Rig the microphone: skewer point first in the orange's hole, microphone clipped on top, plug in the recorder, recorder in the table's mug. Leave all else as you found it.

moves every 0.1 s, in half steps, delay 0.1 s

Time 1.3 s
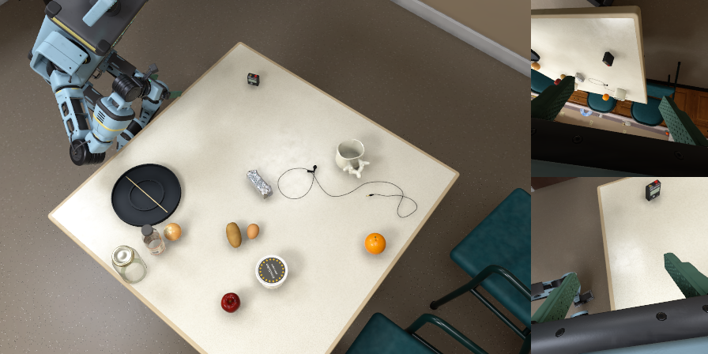C561 R405871555546566559577503436110e333892498 L453860678529567431589509545110e378833763

hold
B501500497
B502501490
B504502481
B506504471
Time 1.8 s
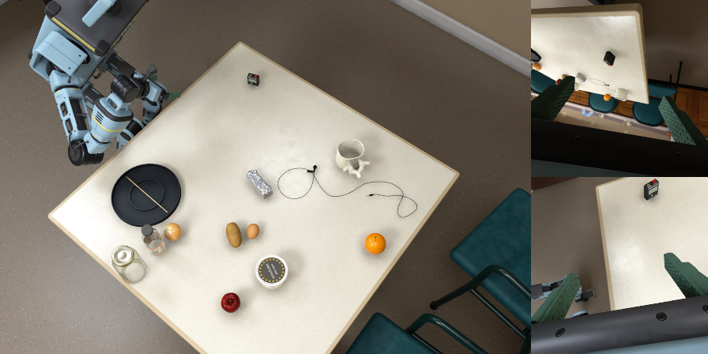C561 R404871553548566557575503434110e330892498 L455860674527567431590509543110e383833761

B508505461
B509505452
B511506444
B513507437
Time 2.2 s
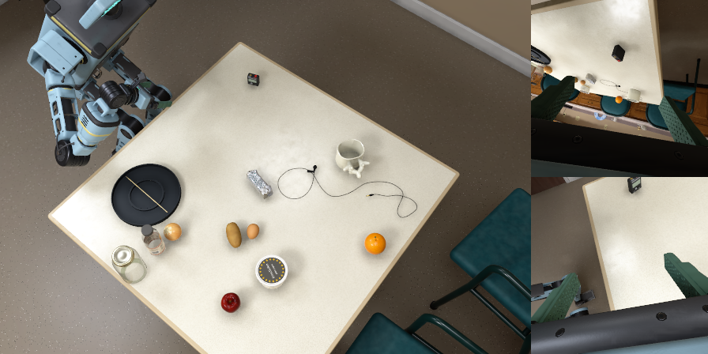C561 R396871541556566550565503424110e315892497 L463860654517567428595509530110e404833751

B514507432
B515507427
B515508423
B516508420
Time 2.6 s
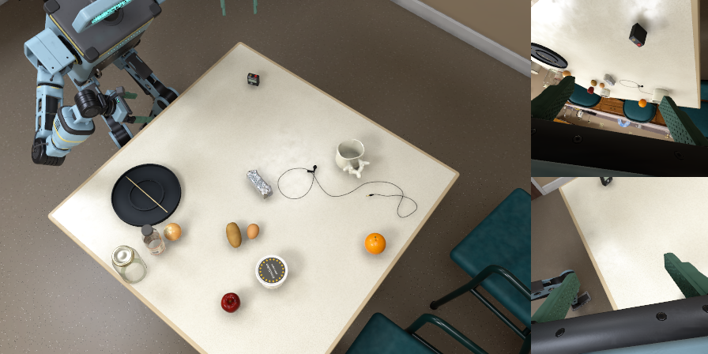C561 R380871526565566537547503412110e292892500 L470860622501567426599509509110e433833729

B516508419
B517509419
B516509419
B516508422
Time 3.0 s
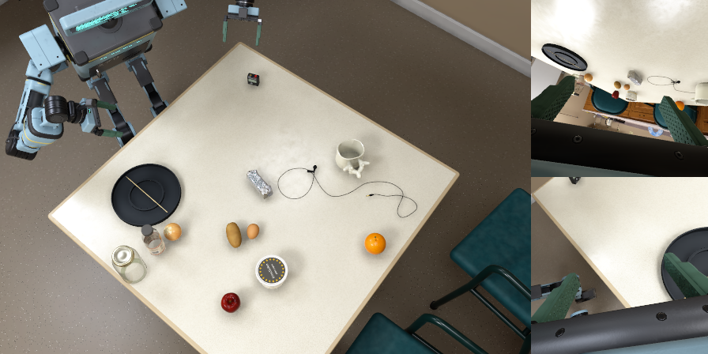C561 R359871513572566520524503403110e267892510 L470860584483567428598509484110e459833698

B515507426
B514507432
B513507437
B511506444
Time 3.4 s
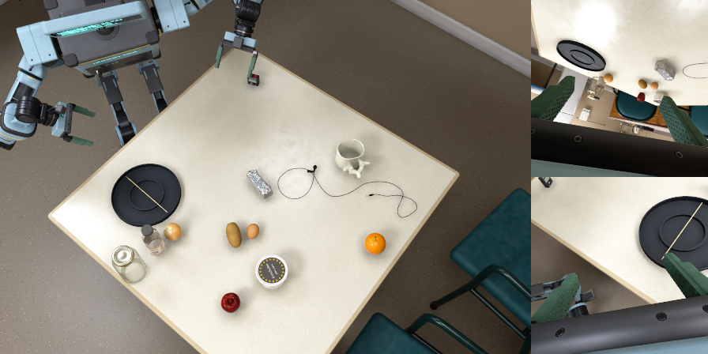C561 R338871507575566504503503400110e248892523 L462860553468567433593509464110e475833666

B509505451
B508504460
B506503469
B504503479
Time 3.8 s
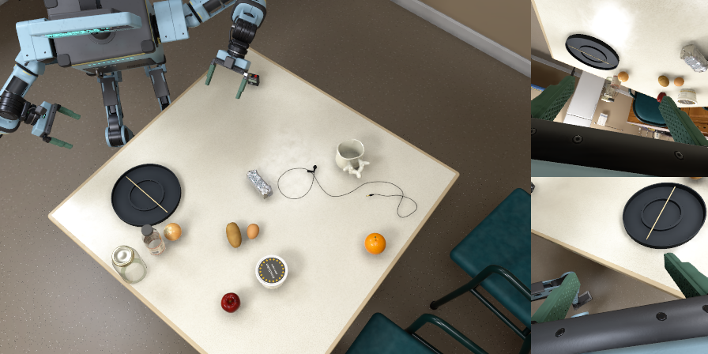C561 R326871505575566495491503401110e238892532 L454860535460567438588509453110e482833645

B502502489
hold
hold
hold
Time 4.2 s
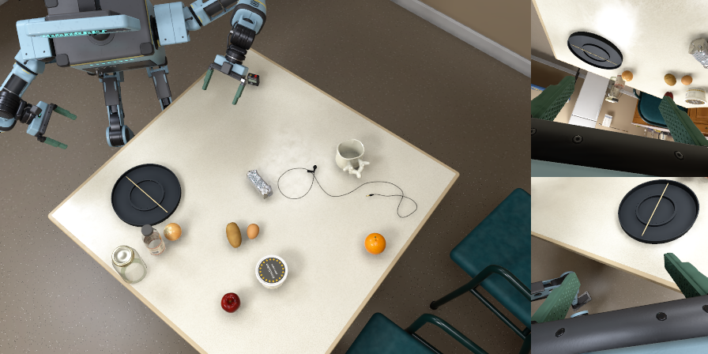C561 R324871505575566494489503401110e237892534 L453860533458567438587509451110e482833642

hold
hold
L495530467496514504460
L489558435493528507460
L485572420493534507460
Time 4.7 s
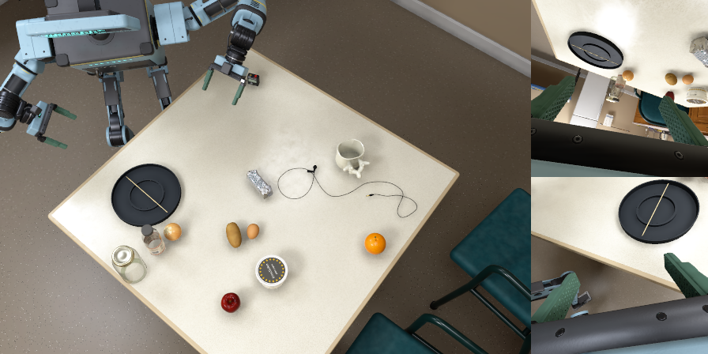C561 R323871505575566494489503401110e237892534 L451864529453565440583509445096e488841634

L476568426492534505460
L465560435492534503460
L459552440494532499472e499628392
L449548441496530496500
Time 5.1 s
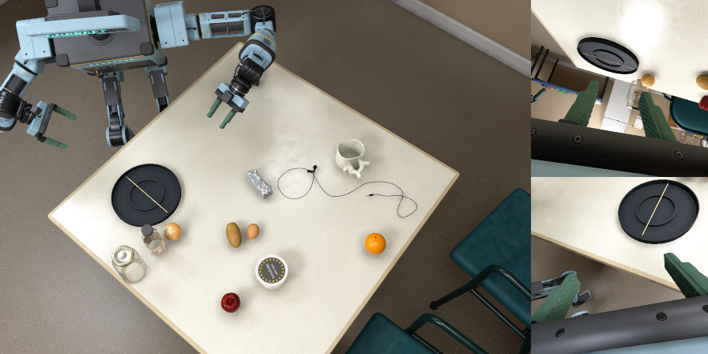C561 R324871505574566494489503401110e237892534 L446877513437560451566508425038e492869610

L435548442497534494500
L426548446497536492500
L424546449497534490500
L426540454495532488500
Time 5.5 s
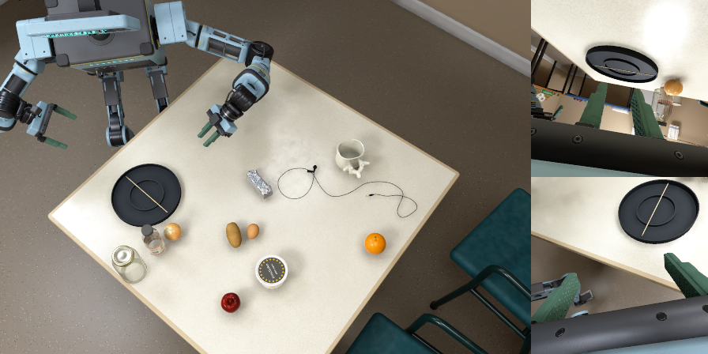C561 R324871505574567494489503401110e237892534 L433888501429563467545503411032e484884586

L427536460495534486500
L429532464495534484500
L430530468496532482500
L432526472496530482500
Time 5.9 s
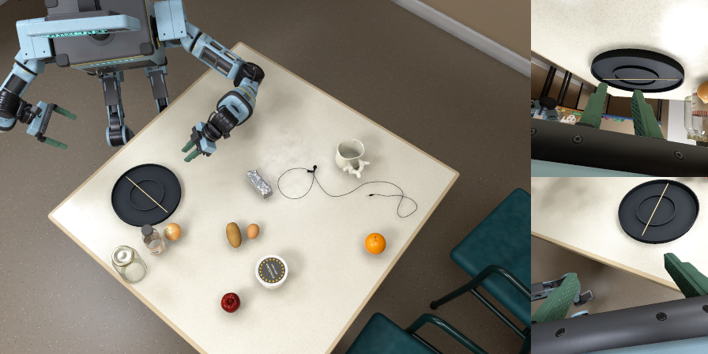C561 R324871505574566494489503401110e237892534 L417895492430570483521497402032e473887568

L432524474494530481500e453488436
L436520476494530479500e455480442
L440518479494528479500
L441516481494528479500
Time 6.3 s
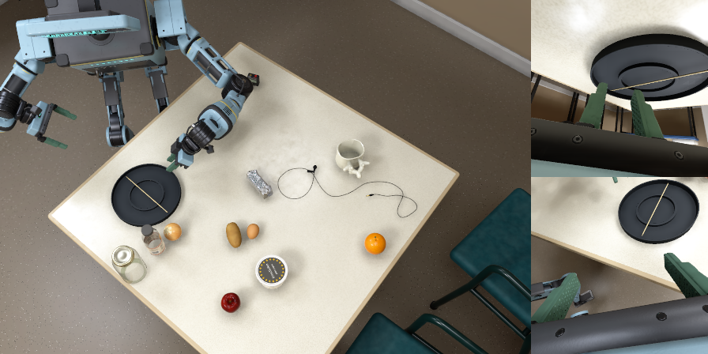C561 R324871505574566494489503401110e237891534 L403900487439579495497491400032e463884554

L445514483494528477500
L449510484494528475500
L453508484492526475500
L455506484492526475500
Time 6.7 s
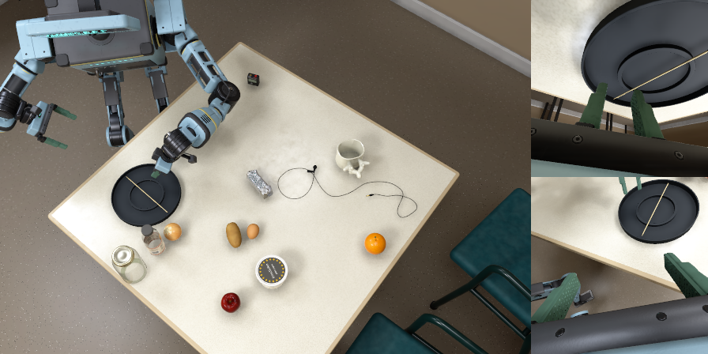C561 R324871505574566494489503401110e237892534 L391903483453588503475490404032e451880544

L459504486492526475500
L461502487492526475500
L465500487492524473500
L465500487492524473500
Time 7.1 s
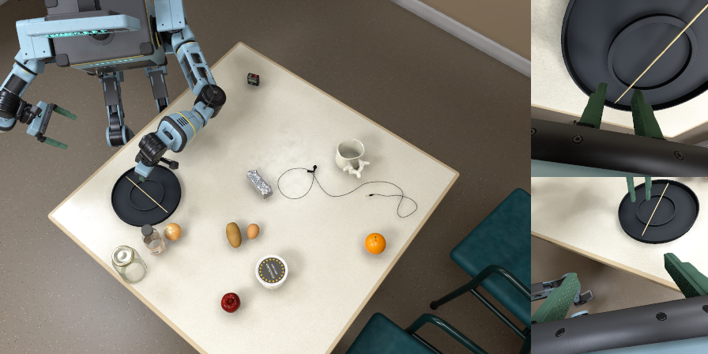C561 R324871505574566494489503401110e237891534 L383904480471596505455491411032e439873537

L465500487492524473500
L467504487492524473500
L467510487490524473500
L473526490492518479500
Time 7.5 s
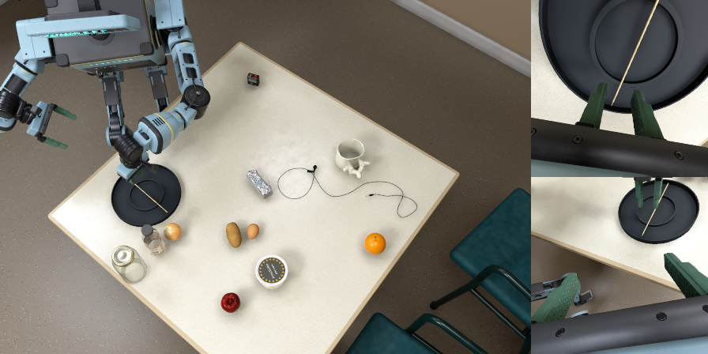C561 R324871505574566494489503401110e237891534 L375904477492600503439497421032e426868532

L484544495495510488500
L494542497498504496500
hold
L500504500
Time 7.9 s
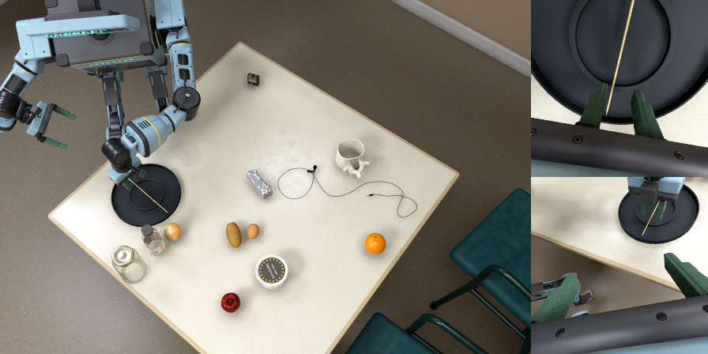C561 R324871505574566494489503401110e237892534 L372912476500600500433500426032e423870532

hold
hold
L502502498
L506506499
L508508499
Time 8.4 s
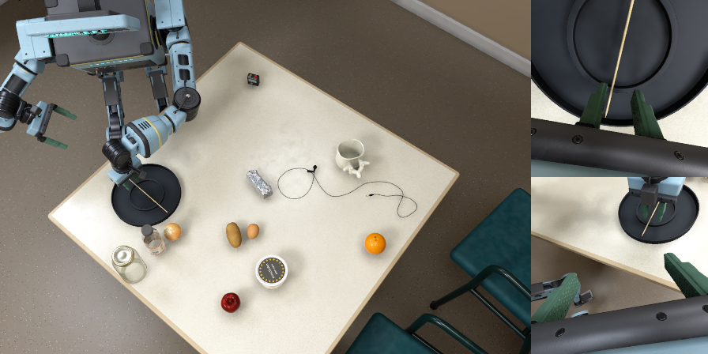C561 R324871505574566494489503401110e237892534 L373912475500600500433500426032e423870532

L508508497
L508506497
L510506497
L508506497
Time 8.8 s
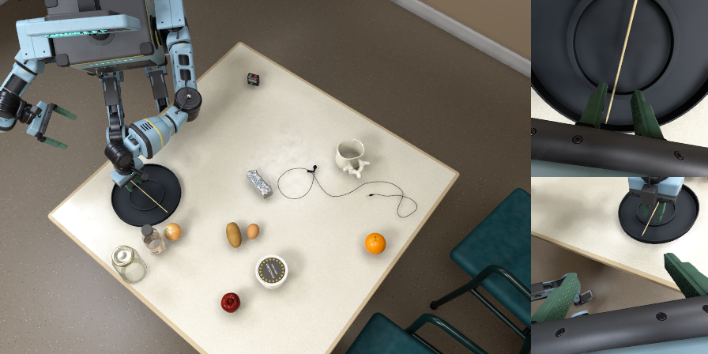C561 R324871505574566494489503401110e237892534 L374914475500600500433500426032e424871532

L508508497
L508508499
L508508499
L506508499
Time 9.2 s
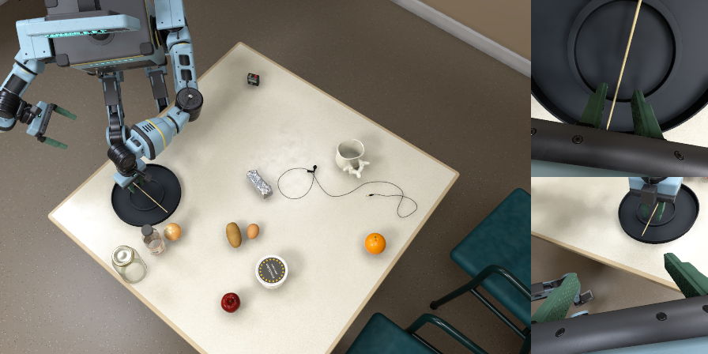C561 R324871505574566494489503401110e237892534 L376915474500600500433500426032e425872533

L506508497
L506510497
L506510497
L506510499
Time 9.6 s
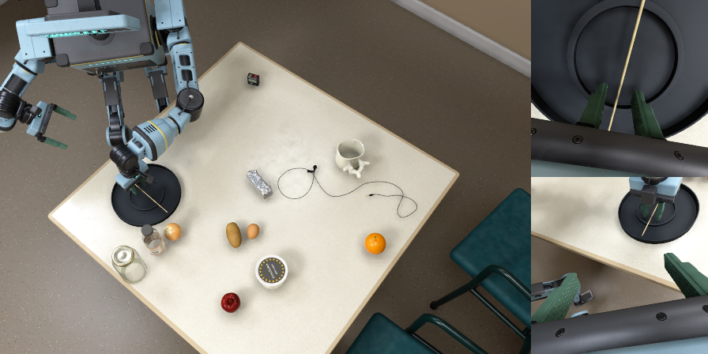C561 R324871505574566494489503401110e237892534 L378917474500600500433500426032e426872533

L504510498
L504510496
L500500500
hold
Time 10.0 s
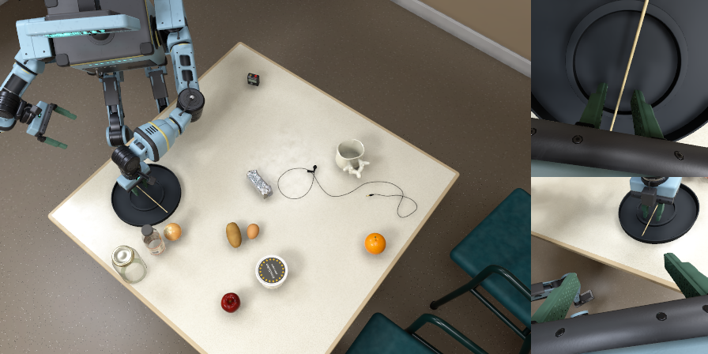C561 R324871505575566494489503401110e237892534 L378919473500600500433500426032e426873533

hold
hold
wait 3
L500498500500500500468
hold
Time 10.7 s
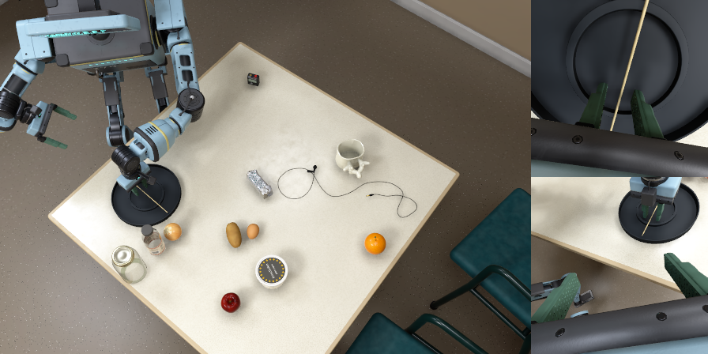C561 R324871505574566494489503401110e237892534 L378919473500600500433500426028e426873533

hold
hold
hold
hold
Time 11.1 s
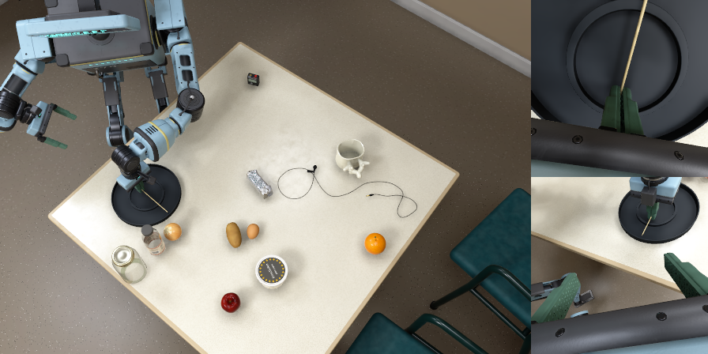C561 R324871505574566494489503401110e237892534 L378918473500600500433500426001e426873533

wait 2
R491492489500506502460 L500468500
R484484477501510506460 L504436502498500500500
R480480472501512508460 L515422511490506499500
R482482472499514508472 L532428523484512499500
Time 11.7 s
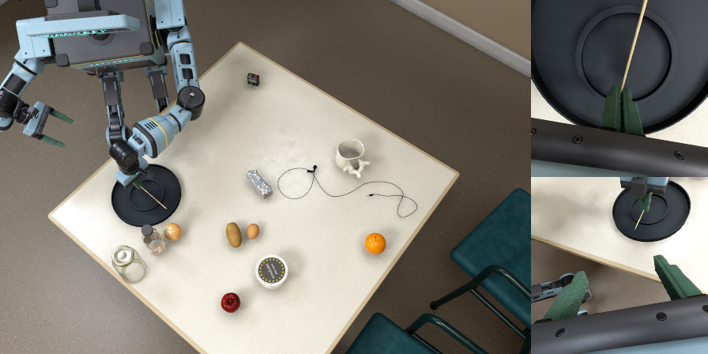C561 R321869501572569490483503402072e236888532 L380908475500600497432498427001e429868533

R482482472499514506500 L545436534476518498500
R480482472501512506500 L551444542472522498500
R478482472501512508500 L552452545472522498500
R480482470499514508500 L551452542472522498500
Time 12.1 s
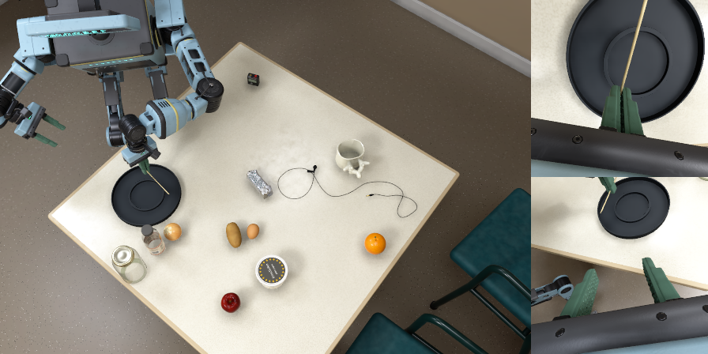C561 R317865495567573484473503404058e236883530 L390895483500597477422486439001e448865540

R480482472499514508500 L551450542470522497500
R480482472501514506500 L552450545470522497500
R480482472501514506500 L552450545472522498500
R480482472499512508500 L551450542472522498500
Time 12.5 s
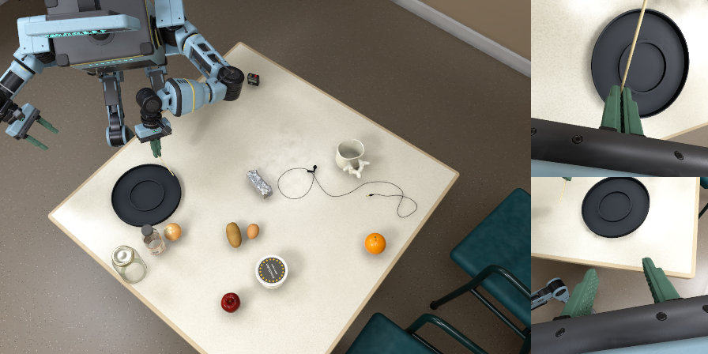C561 R312861489561576477463502407058e236878529 L401884493497590456413476458001e465863552

R480482472499512508500e496468496 L549450542472522498500
R482482474501512506500e488462501 L547454542474520498500
R487488485500508504500 L530472527484512497500
L511490509494504497500
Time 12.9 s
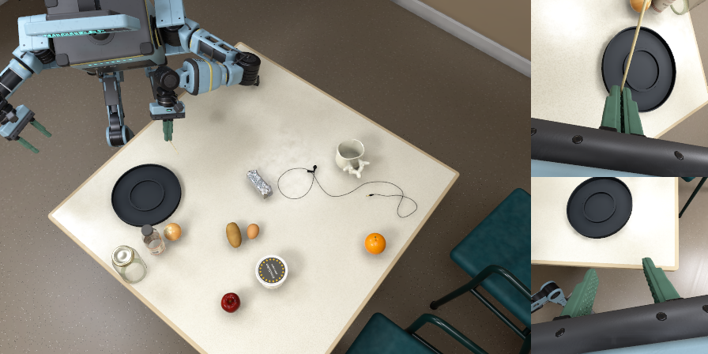C561 R309857485556579473456500410058e235871528 L410875501491581441408472475001e477861566

hold
hold
hold
B498502499
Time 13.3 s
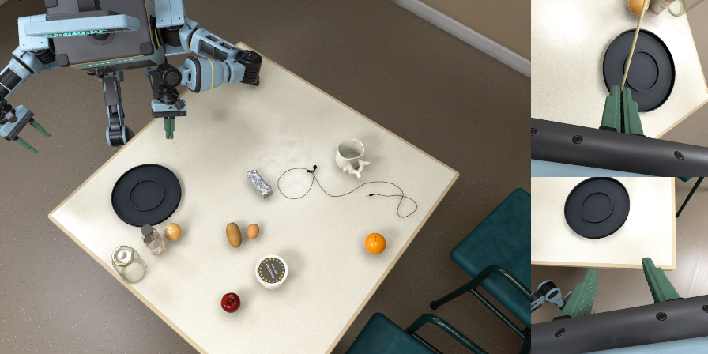C561 R309857484555579473456500410058e235871528 L410875501492580441407472475001e477861566

B495505498
B492508497
B489511496
B485514495
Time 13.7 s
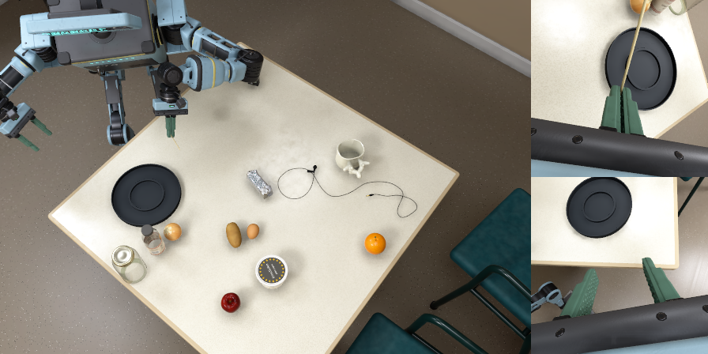C561 R310857488555579472455500411058e237872533 L412875504491580441407472476001e480861569

B482517494
L500500502 B479520493
B477524492
B474526491
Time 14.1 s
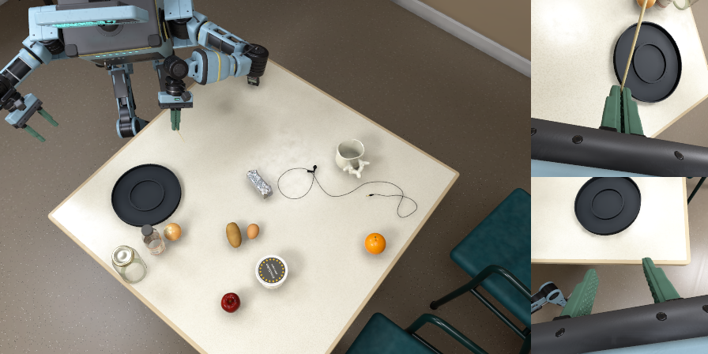C561 R314857499555578471453500411058e242872545 L416875512490580442407472477001e485861576

B472528490
B469530489
B467533488
B465535488
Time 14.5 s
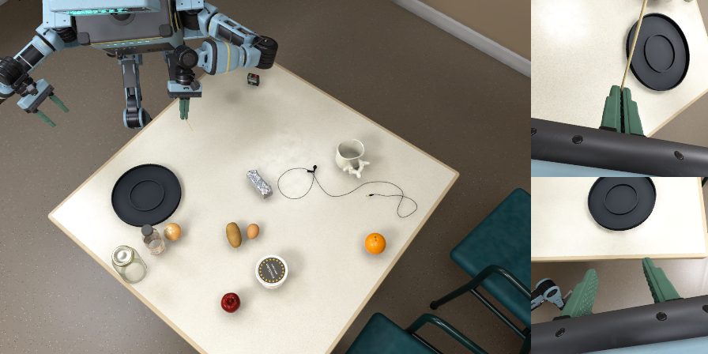C561 R321857515554578469451500413058e251872563 L423875525488581442406472481001e495861586

B464536487
B463537487
B462538486
R500500500 B461539486
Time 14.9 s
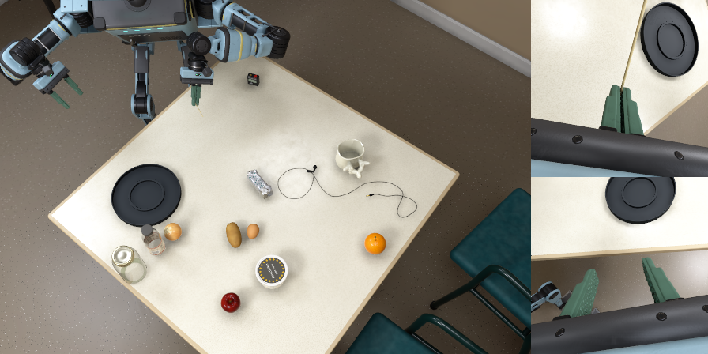C561 R330857534553578467447500415058e262872585 L433875540486580442405472484001e506861598

B460540486
B460540486
B460540486
B460540486
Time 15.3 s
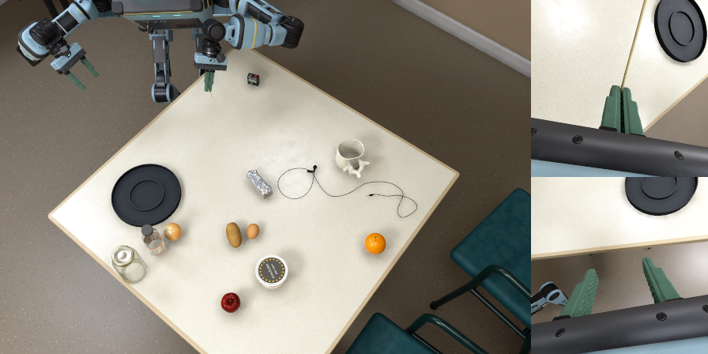C561 R341857554551578465444500417058e275872608 L444875556483580443405472488001e520861611

B461539486
B462538486
B463537487
B464536487
